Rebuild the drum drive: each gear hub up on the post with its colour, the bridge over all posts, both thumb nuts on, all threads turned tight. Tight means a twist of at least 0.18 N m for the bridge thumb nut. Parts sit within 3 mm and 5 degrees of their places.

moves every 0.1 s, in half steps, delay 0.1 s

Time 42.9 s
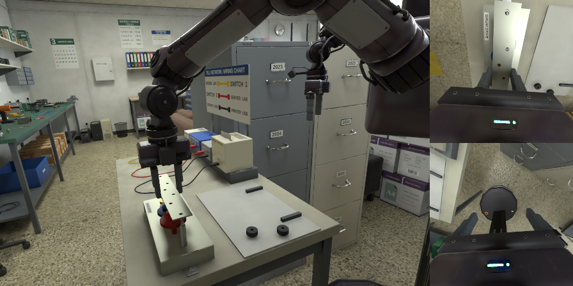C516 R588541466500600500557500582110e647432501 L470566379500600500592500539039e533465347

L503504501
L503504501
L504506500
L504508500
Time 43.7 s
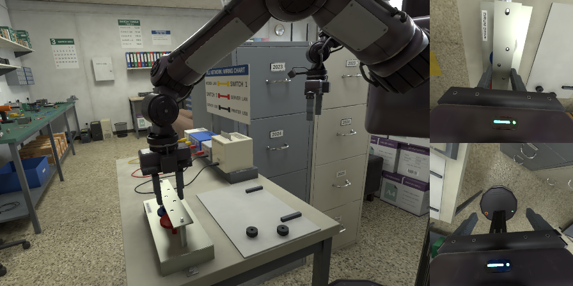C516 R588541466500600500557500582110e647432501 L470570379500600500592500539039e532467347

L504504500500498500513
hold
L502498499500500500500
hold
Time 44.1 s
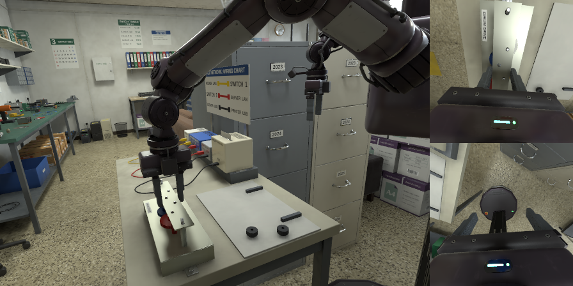C516 R588541466500600500557500582110e647432501 L470572379500600500592500540039e531468347

hold
hold
L504498500
hold
hold
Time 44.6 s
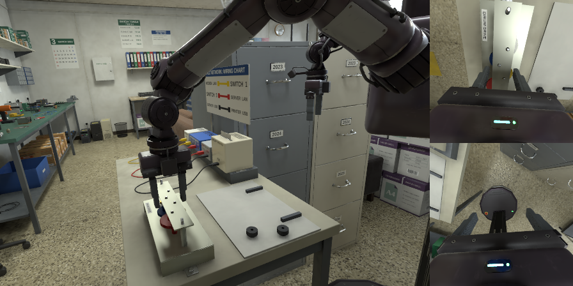C516 R588541466500600500557500582110e647432501 L470572379500600500592500540052e531468347

hold
L504480500500500500485
L511462500
L533456496
L560462492
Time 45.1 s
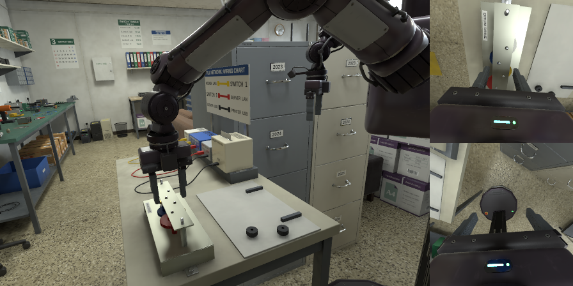C516 R588541466500600500557500582110e647432501 L471568379500600500592500540052e533466346

L580482489500492500500
L593502488500484500500
L597516486500474500500
L595524487499466498500
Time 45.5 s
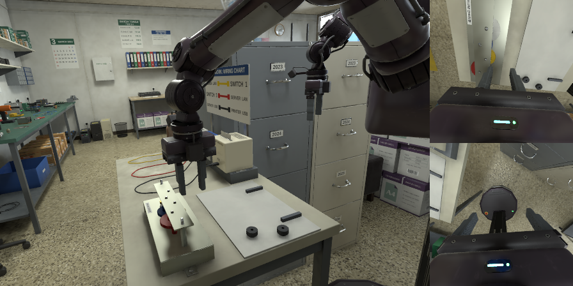C516 R588541466500600500557500582110e647432501 L484564377500600500590500544037e541466332

L594528490499464498500e533522455
L594530490499462498500e534510463
L596530489499462498500e534508468
L594530490500462500500e533496477
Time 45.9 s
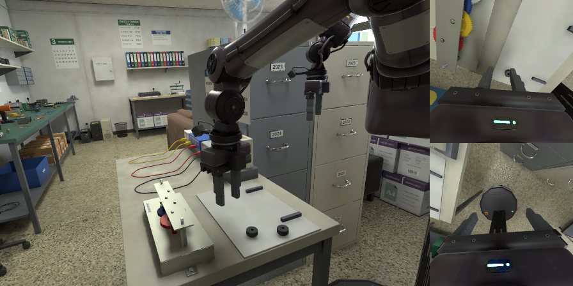C516 R588541466500600500557500582110e647432501 L507571374500600500573500568037e549473320

L588530488500462500500e531492482
L584530487500464500500e527492486
L570526491500468500500
L554520494499472498500
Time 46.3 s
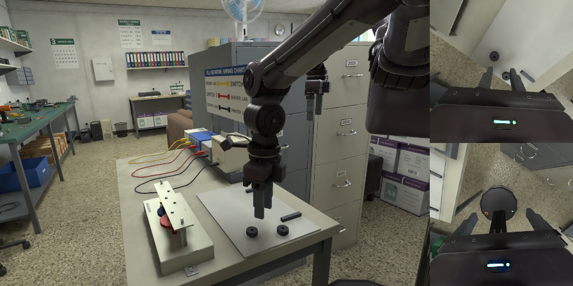C516 R588541466500600500557500582110e647432501 L527578372499600500551500586037e557471315

L538512497499480498500
L523506499500490500500
L513502499
hold
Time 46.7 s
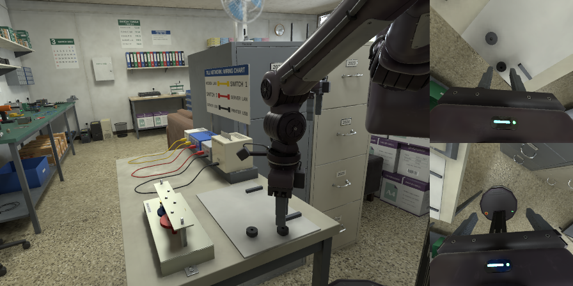C516 R588541466500600500557500582110e647432501 L535581371500600500537500593037e558469315

hold
L500508500
L502516499
L502522499
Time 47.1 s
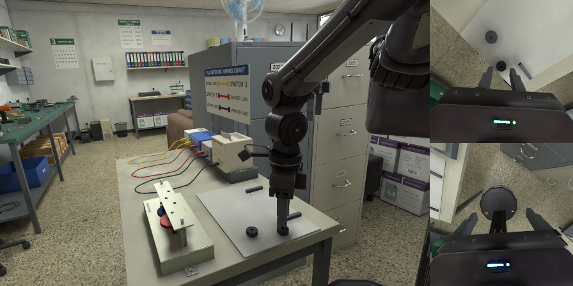C516 R588541466500600500557500582110e647432501 L536582371500600500537500593037e558470315

L503526501
L503524501
L503520501
L502514499
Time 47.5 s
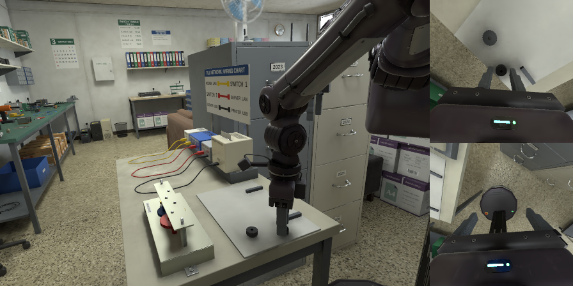C516 R588541466500600500557500582110e647432501 L536587371500600500537500593037e555474315

L502508499
hold
hold
L503498501500500500463
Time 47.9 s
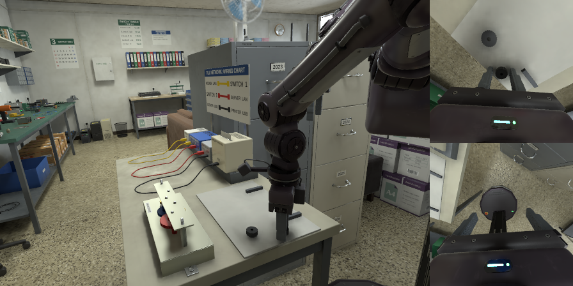C516 R588541466500600500557500582110e647432501 L535590371500600500537500593037e554476315

hold
hold
hold
hold
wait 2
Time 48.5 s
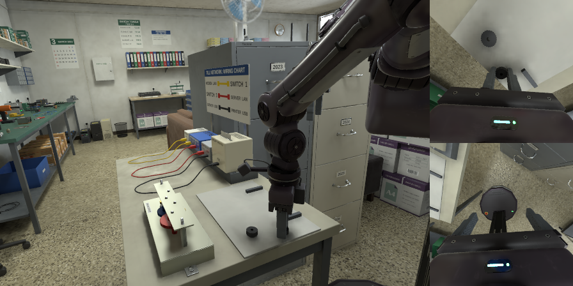C516 R588541466500600500557500582110e647432501 L535590371500600500537500593024e554476314

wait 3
L502482499
L502464499500496500500
L495446498500488500500
L480434494500478500500
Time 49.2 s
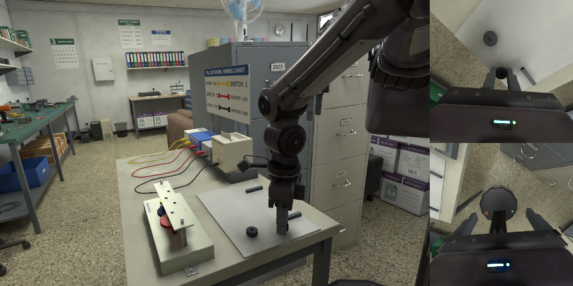C516 R588541466500600500557500582110e647432501 L535588371500600500537500593024e556473315

L451434487500468500500
L424440476500460500500
L409450472500456500500
L402458471500456500500
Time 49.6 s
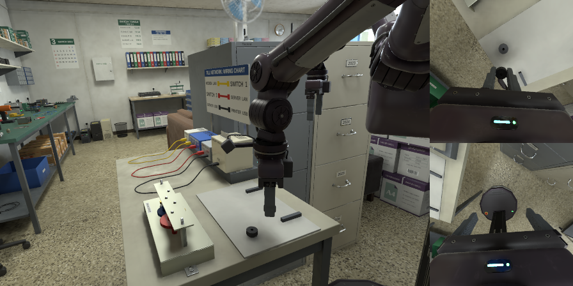C516 R588541466500600500557500582110e647432501 L527574368500600500517500598024e561467314

L400464471500458500500e469518509
L402468471498458501500e461518517
L404480470498458501500e456506528
L407492473501458502500e451502537
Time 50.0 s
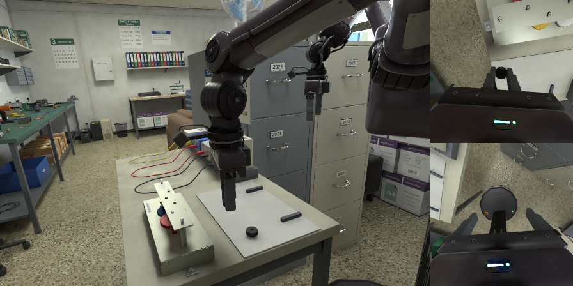C516 R588541465500600500557500582110e647432501 L505565362501600500484500599024e556470316

L421500478499460503500
L440506482499462503500
L462504488499470503500
L480500494501482502500
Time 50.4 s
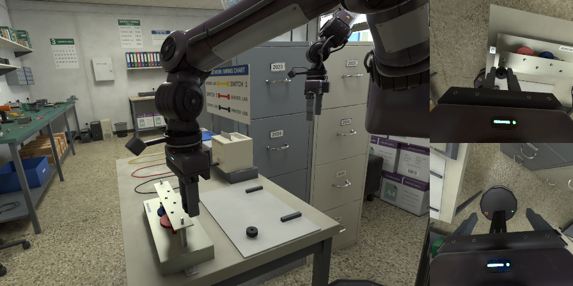C516 R588541466500600500557500582110e647432501 L484565356501600500451500587024e546471323

L492498497501492502500
hold
hold
hold
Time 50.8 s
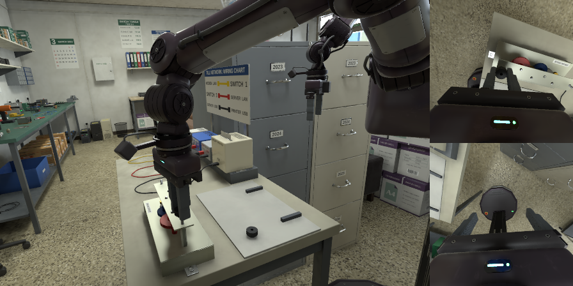C516 R588541466500600500557500582110e647432501 L481565355500600500443500582024e545472324

L503500501
L503502501
L504504500
L504506500
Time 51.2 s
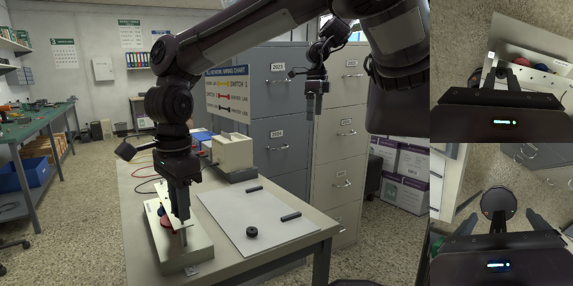C516 R588541466500600500557500582110e647432501 L480566355500600500443500582024e545472324

L504506500
L502506499
L502506499
L504506500
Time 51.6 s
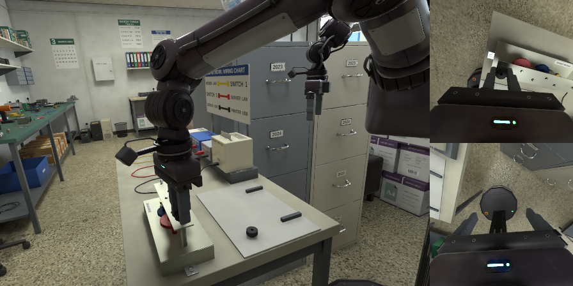C516 R588541466500600500557500582110e647432501 L480568355500600500443500582024e544473324

L504506500
L504504500
hold
L502500499
hold
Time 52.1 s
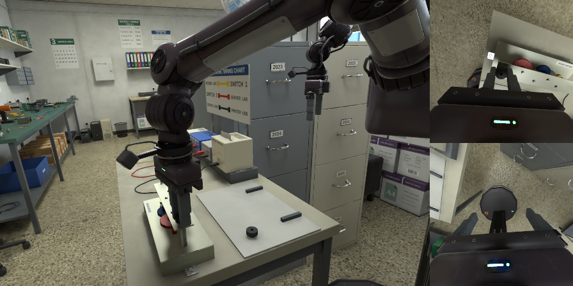C516 R588541466500600500557500582110e647432501 L481569355500600500443500582024e544473324

hold
hold
L503500501500550500500
L503500501500600500500
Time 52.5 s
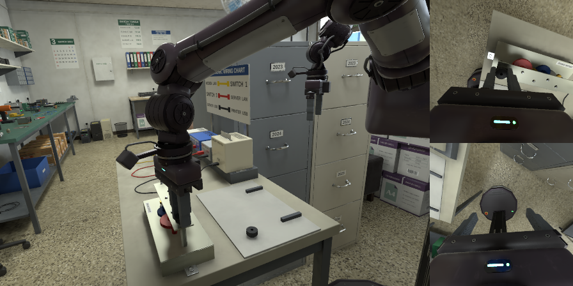C516 R588541466500600500557500582110e647432501 L481569355500600500448500585024e544473325

L503500501500616500500e495468524
L503500501500616500500
L503500501500616500500e497466528
L503500501501616502500
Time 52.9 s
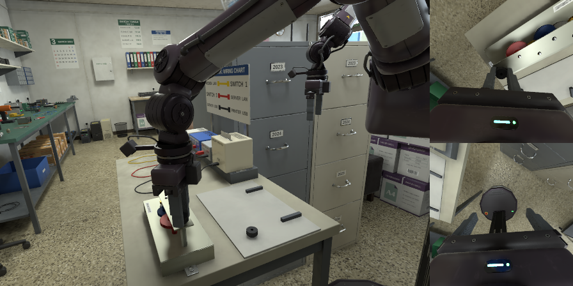C516 R588541466500600500557500582110e647432501 L481569355500600500522500598024e544467329

L502500499501618502500e497466532
L504500498500618500500
L502500499500616500500
L502500499500616500500
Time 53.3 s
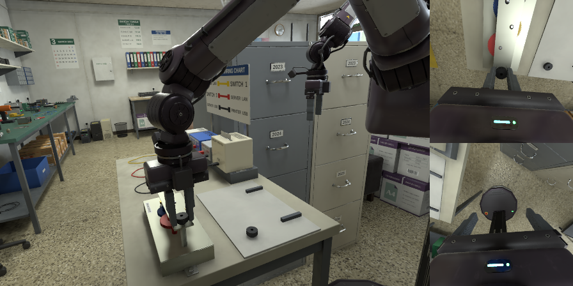C516 R588541466500600500557500582110e647432501 L481569355500600500590500544024e543459335

L502500499500616500500e496472541
L502500499501616502500
L502500499501616502500e497486528
L502500499500618500500e497496512
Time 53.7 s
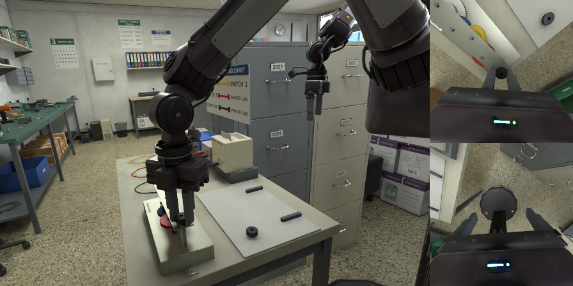C516 R588541466500600500557500582110e647432501 L481569355500600500590500457024e543453343

L502500499501618502500e498502501
L502500499501616502500e497504499
L502500499501616502500e496504502
L502500499501616502500e496502502
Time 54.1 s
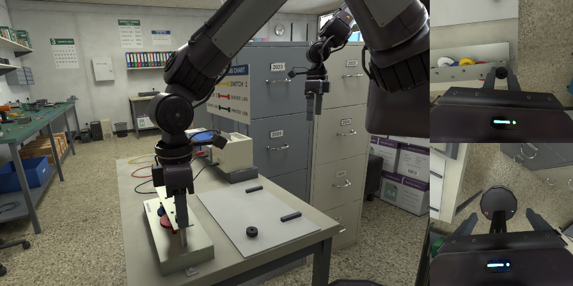C516 R588541466500600500557500582110e647432501 L481569355501600500511500401024e543452345

L502500499501616502500e496502502
L502502499501618502500e496504500
L502502499501618502500e497506497
L502502499500608500512e497508493
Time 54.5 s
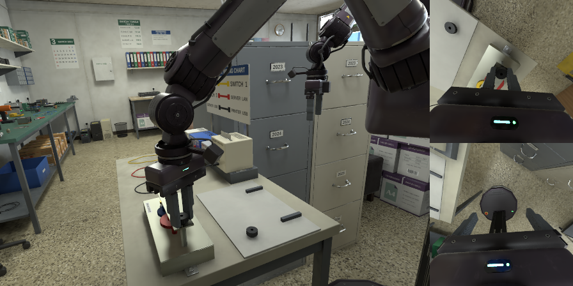C516 R588541466500600500557500582110e647432501 L481569355500600500438500422024e543452345

L502500499500566500500e498510490
L503500501500522500500
L503500501
L503498501501492502500e499510487
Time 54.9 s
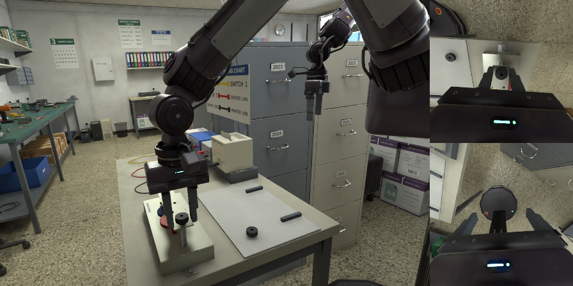C516 R588541465500600500557500582110e647432501 L481570355501600500407500464036e543453344

L503496501501450502500e499524468
L503496501500404500500
L502498499500386500500
L503498501500384500500
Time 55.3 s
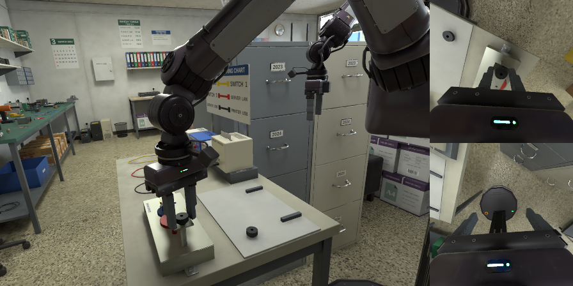C516 R588541466500600500557500582110e647432501 L481569355500600500435500424036e544456338

L503498501500382500500
L503496501500384500500
L504498500500384500500
L504498498500384500500
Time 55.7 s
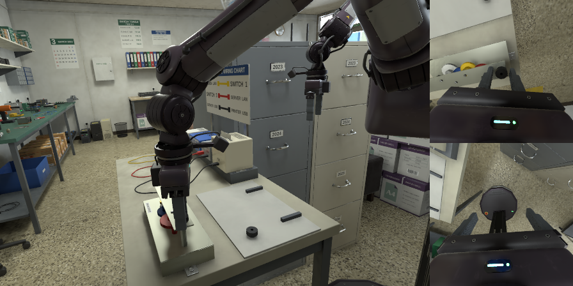C516 R588541466500600500557500582110e647432501 L481569355500600500519500402036e544464330

L502498499500384500500
L503496501499382498500e495520493
L504498500499384498500
L503496501498384501500
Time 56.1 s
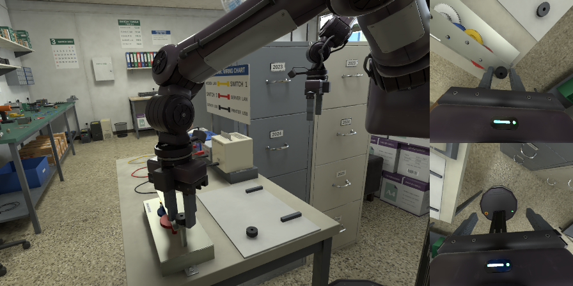C516 R588541465500600500557500582110e647432501 L481569355500600500589500454036e544471326

L504498500500384500500
L504498500500384500500e498516494
L503498501500384500500e496496506
L503496501500384500500
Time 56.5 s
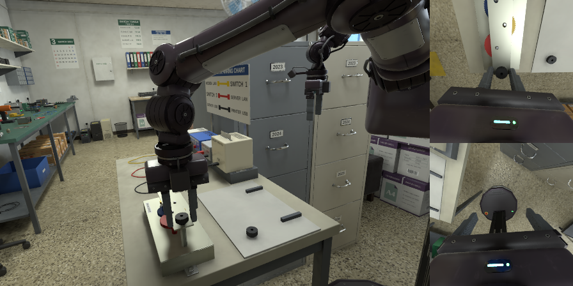C516 R588541465500600500557500582110e647432501 L481569355500600500592500540036e544476323

L504496500500382500500e496496506
L504498500500382500500e498492505
L504496498500384500500e496496506
L504498498500384500500
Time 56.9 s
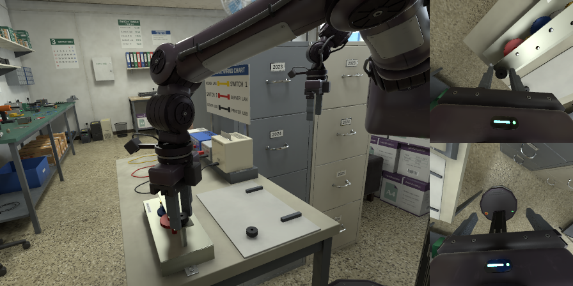C516 R588541466500600500557500582110e647432501 L481569355500600500525500597036e544475324

L504498500500384500500
L504498500500390500464
L502498499500432500500
hold
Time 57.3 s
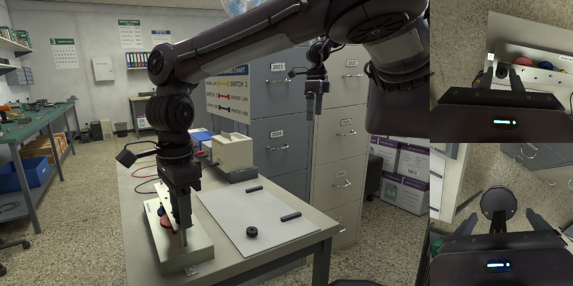C516 R588541466500600500557500582110e647432501 L481569355500600500451500587036e544479322

hold
L504498500500500500500
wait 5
L506498499
hold
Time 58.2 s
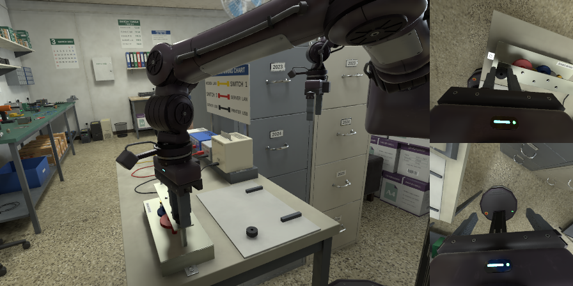C516 R588541466500600500557500582110e647432501 L481569355500600500443500582024e544480322

hold
L506498499500550500500
L507498501500600500500
L506498499500616500500
